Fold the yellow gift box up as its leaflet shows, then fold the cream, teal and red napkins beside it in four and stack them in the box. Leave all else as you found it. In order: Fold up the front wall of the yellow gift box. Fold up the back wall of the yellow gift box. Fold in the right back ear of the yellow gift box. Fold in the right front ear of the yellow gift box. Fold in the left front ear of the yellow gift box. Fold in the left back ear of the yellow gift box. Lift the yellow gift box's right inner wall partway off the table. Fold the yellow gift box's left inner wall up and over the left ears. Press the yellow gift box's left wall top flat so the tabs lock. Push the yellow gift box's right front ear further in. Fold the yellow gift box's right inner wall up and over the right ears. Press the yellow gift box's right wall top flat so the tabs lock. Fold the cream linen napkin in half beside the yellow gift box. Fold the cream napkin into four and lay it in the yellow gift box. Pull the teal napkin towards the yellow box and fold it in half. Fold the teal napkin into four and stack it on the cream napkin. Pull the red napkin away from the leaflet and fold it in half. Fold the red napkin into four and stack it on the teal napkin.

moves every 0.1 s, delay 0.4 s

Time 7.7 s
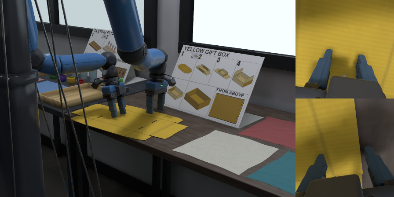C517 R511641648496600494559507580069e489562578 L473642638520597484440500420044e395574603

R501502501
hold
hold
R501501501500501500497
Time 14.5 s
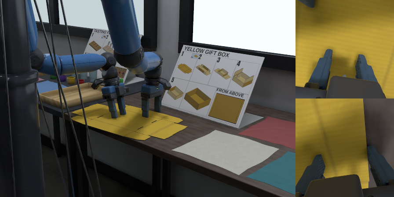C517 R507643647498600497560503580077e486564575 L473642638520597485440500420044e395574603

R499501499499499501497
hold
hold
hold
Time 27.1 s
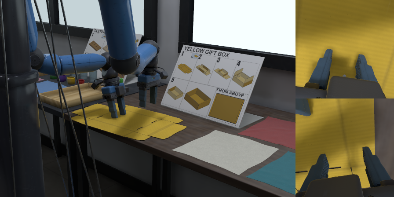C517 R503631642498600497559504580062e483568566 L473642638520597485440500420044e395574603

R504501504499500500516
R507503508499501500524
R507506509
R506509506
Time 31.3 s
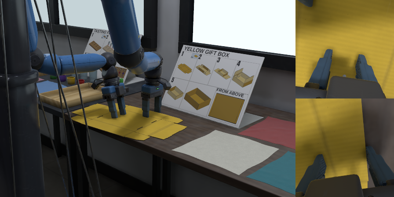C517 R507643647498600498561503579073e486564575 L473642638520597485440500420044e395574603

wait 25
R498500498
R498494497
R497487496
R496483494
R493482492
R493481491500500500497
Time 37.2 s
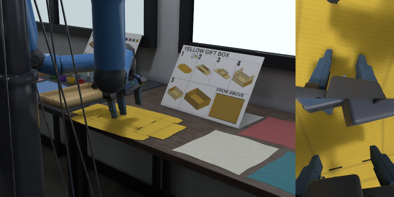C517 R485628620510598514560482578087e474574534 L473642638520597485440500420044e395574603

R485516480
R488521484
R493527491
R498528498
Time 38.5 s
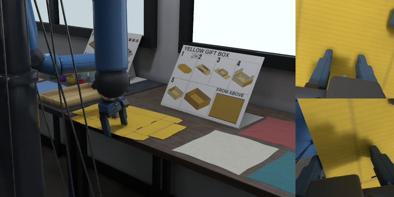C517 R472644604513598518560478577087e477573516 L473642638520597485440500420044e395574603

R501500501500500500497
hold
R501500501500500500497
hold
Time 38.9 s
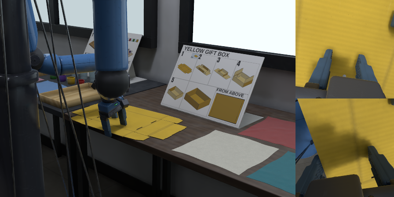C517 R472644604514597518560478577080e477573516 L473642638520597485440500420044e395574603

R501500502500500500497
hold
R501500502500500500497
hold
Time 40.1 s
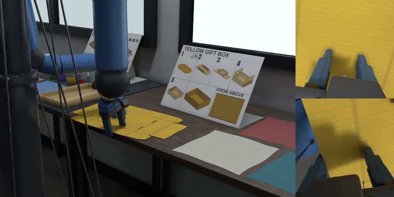C517 R472644603513598518559478577067e477573515 L473642638521597485440500420044e396574603

hold
hold
R501495503
R501492504
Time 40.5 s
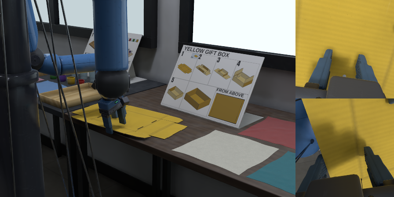C517 R472642603514597518559478577067e477573515 L473642638521597485440500420044e396574603

R501492505
R502492505
hold
hold
R500498503
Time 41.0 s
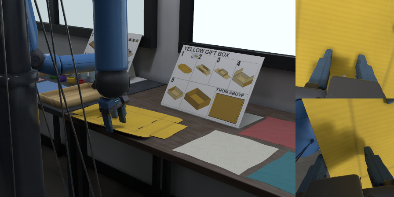C517 R473640603514597518559478577067e477573515 L473642638521597485441500420044e396574603

hold
R500497504
R501494505
R503491506
R503490507
R503490508
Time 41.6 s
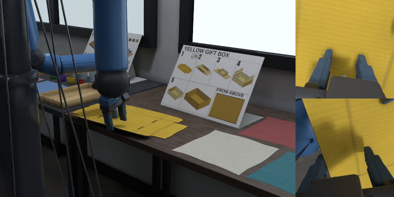C517 R473639604514597518559478577067e477573515 L473642638521597485441500420044e396574603

R504490508
R504492508
R502495506
hold
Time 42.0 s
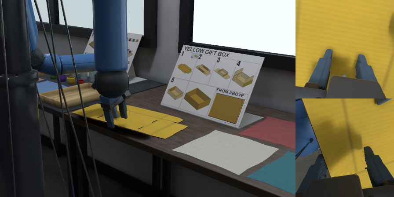C517 R474636605514597518559478577067e477573516 L473642639521597485441500420044e396574603

hold
R504496508
R508494514499500501500
R512498519494500505500
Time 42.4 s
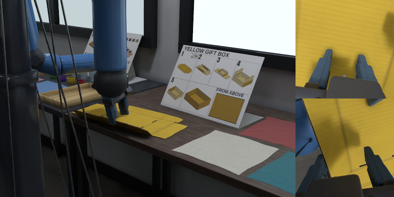C517 R475633606514598517559478577067e476573517 L473642639521597485441500420044e396574603

R515502523490500508500
R516502522493501506500
R515501519
R513501517
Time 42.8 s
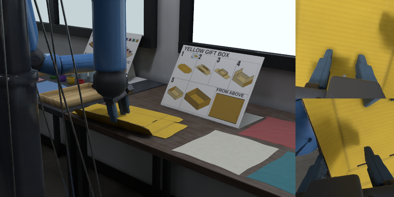C517 R476632609513598516559479578068e475573520 L473642639521597485440500420043e396574603

R512501516
R508501511
hold
hold
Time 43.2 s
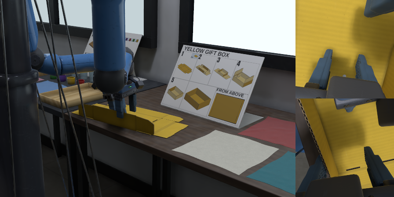C517 R482632617504600506561493579067e474574533 L473642639521597485440500420044e396574603

hold
R496499495
R490499487
R487499483
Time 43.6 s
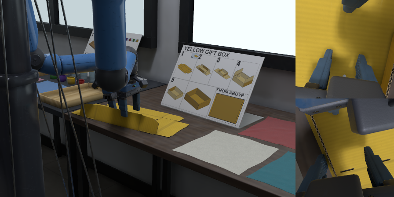C517 R485633621504600506561492579067e475574538 L473642639521597485440500420043e396574603

R487499483
R492499489
hold
hold
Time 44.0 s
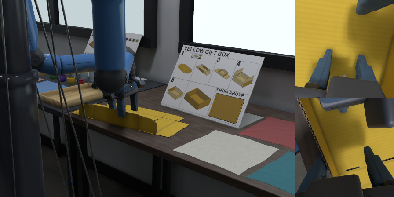C517 R483632617505600507561492579067e474574534 L473642639521597485440500420043e396574603

R500500501
hold
hold
R499499501503498504500 L498500498
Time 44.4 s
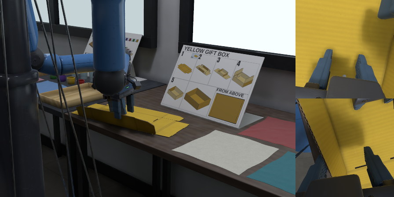C517 R480632613505600507561491579067e474574529 L473642639521597485440500420043e396574603

R497498502506497508500 L499494498499500500491
R496498502506497509500 L505493498498499497500
R496498502506497509500 L509496498496497494480
R496498502507497509500 L510498498496496493500
R496498501507497509500 L510499498496496494500
R497497501506497509500 L506503499
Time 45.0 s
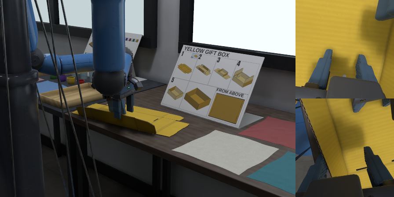C517 R479631614499599512559492580067e474574527 L473641638520597484440500420044e395574603

R497498502506497509500 L502508500499499499500
R498499501504498505500 L501510500
L500509500
hold
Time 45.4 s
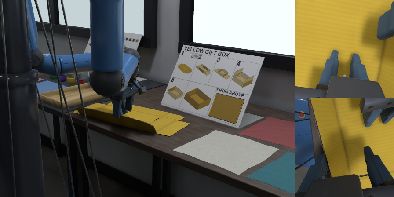C517 R477630614484596521557491582067e472574523 L477640637530593480444500417024e395574603

L500509500
hold
hold
hold
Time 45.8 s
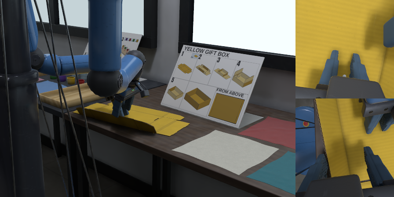C517 R476630615476593526555491583067e471574522 L478642637531593479445500416024e396574603

hold
R499504501 L500509500500500500476
R498506501
R501503505
R506497510
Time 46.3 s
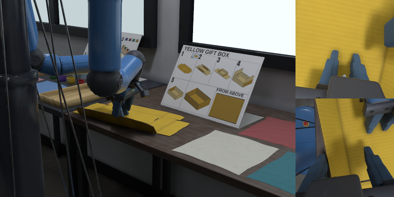C517 R476630614476594526555491583067e471574522 L478642637531593480445500416024e396574603

R509495514 L500510500
R510495515
R511496516
R511499516
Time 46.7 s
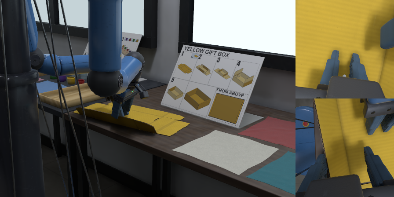C517 R476631616476594526555491583067e472574522 L478641637532593480445500416014e396574603

R510501515
R509502514
R508504513
R508506513
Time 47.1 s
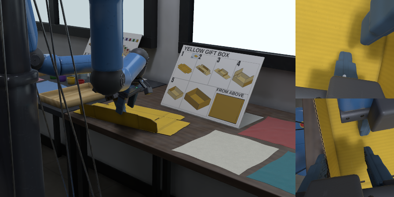C517 R480628621476594526555491583067e473574529 L478642637532593480445500416000e396574603

R508508512
R508509512
R507511511
R506512510
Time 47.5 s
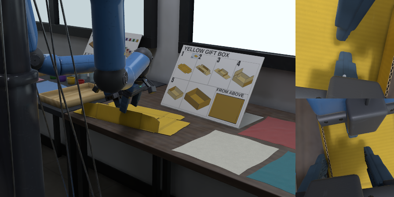C517 R483629626476594526555491583067e475574535 L478642637532593480445500416000e396574603

R505513508
R505515507
R504514506
hold
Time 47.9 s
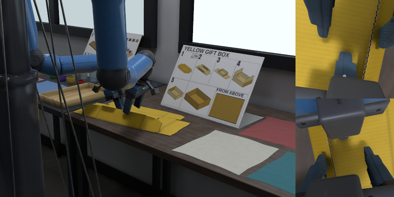C517 R486633631476594525555492583067e476574540 L478642637532593480445500416000e396574603

hold
R503511504
hold
R501505501
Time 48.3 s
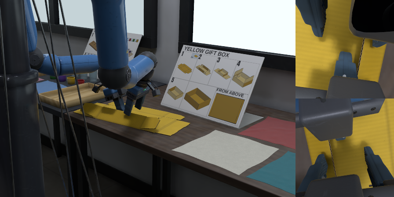C517 R487634632475594524555493583068e477574543 L478642637532593480445501416000e396574603

R499498498502500499500
R497494495
R495491492
R493491490
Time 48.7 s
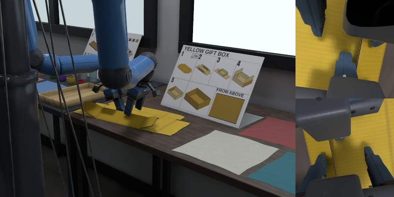C517 R487635632475594524555493583067e477574543 L478642637532593480445501416000e396574603

R492493488
R492495487
R491497487
R491499486
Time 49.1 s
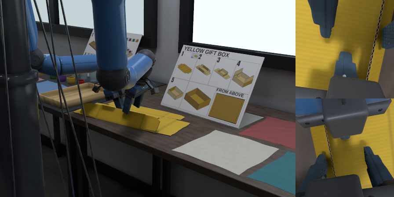C517 R485632630475594525555492583067e476574539 L478642637532593480445500416000e395574603

R491501486
R494501491
hold
hold
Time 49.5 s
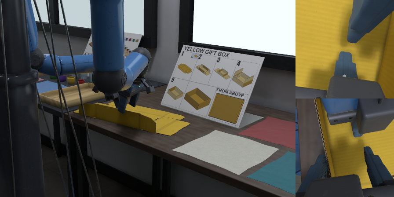C517 R481629624476594526555491583067e474574532 L478642637532593480445500416000e396574603

hold
hold
R498497497
R497492495
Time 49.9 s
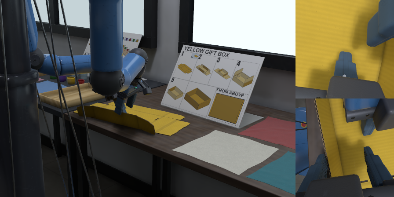C517 R478628619476594526555491583067e473574527 L478642637532593480445500416000e396574603

R503485505
R511479519
R517483530
R519492535499500500506
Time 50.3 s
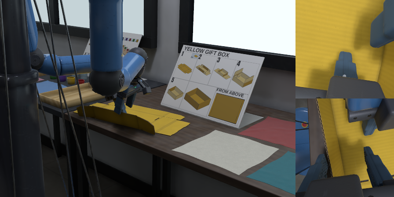C517 R478628619476594526555491583067e472574527 L478642637532593480445500416000e396574603

R521499536498500498500
R522503535496499497513
R522507534493499495500
R523510533492499493520
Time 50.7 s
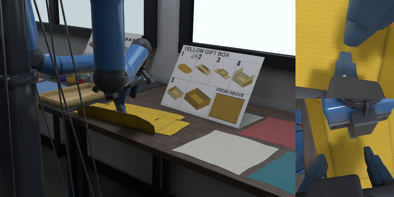C517 R483620627476594526555491583067e474574534 L478642637532593480445500416000e396574603

R522513532491499493500
R521518530491499493500
R520523527492499492500
R518528523492498493500
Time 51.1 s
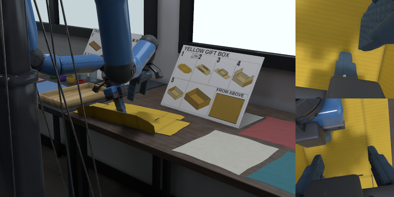C517 R491621640480596520554494584079e480572553 L478642637532593480445500416000e396574603

R513534516492499494500
R508536509494499495500
R504525504497499497500
R502512501
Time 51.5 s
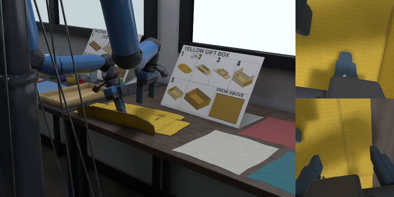C517 R501630654492600504552501586087e485565573 L478642637532593480445500416000e396574603

R501507500
R501506500
R501504501
hold
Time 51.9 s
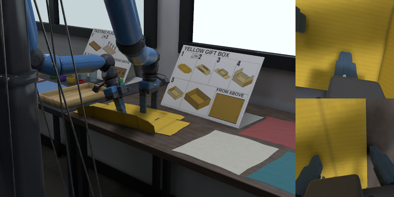C517 R504642658497600496550504586087e488556587 L478642637532593479445500416000e396574603

hold
R501504501499500500497
hold
hold
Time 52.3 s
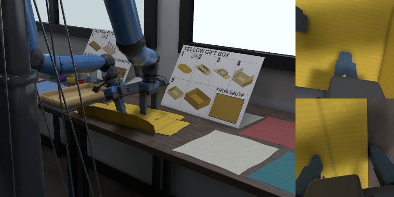C517 R504643657498600497550503586086e488556587 L478642637532593480445501416000e396574603

R501503501500500501496
hold
R501503501499500501497
hold
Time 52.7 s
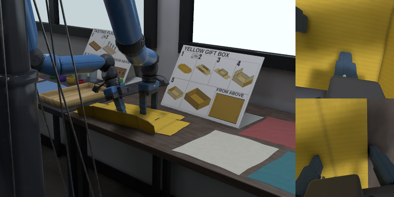C517 R504643657499600497550503586086e487556587 L478642637532593480445501416000e396574603

R501503500500500500497
hold
R500503499499500501497
hold
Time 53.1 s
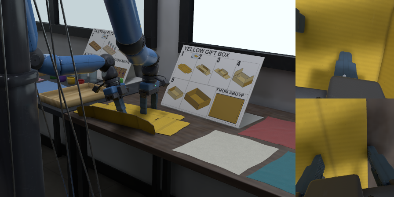C517 R504643658498600497550504586079e488555588 L478642637532593480445500416000e396574603

R500503498499500501497
hold
hold
hold
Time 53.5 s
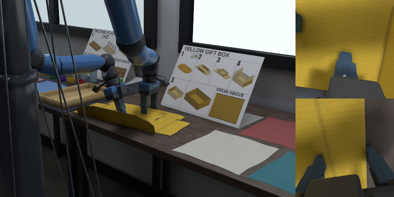C517 R504643658498600497551503586074e488555588 L478642637532593480445500416000e396574603

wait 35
R499503498501500503500
R499502498504500509500
R499501498506500514500
R500500498506501515500
R499500498505503512497
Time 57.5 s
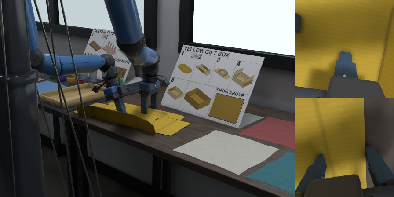C517 R504643658498600498551503586072e488555588 L478642637532593479445500416000e396574603

R497500498501507507496
R497498499499508505500
R497493497500504506500
R497489495502500507500
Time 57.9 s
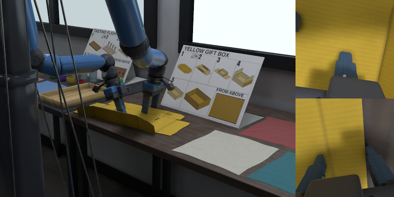C517 R504642658481598507551504586072e491557584 L478642637532593480445500416000e396574603

R496489493502499506500
R494489491500499504500
R493490489
R493494490498500502500
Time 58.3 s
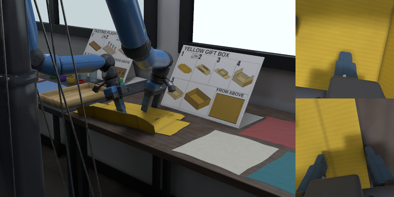C517 R504640659473596512558506582069e493559581 L478642637531593479445500416000e396574603

R494500493498500502500
hold
hold
hold
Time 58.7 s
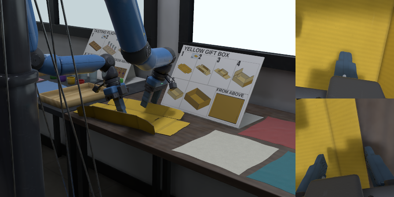C517 R503635657469594515556506582069e492562576 L478642637531593479445500416000e396574603

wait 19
R494499492
R493494490
R491494488
R491494487
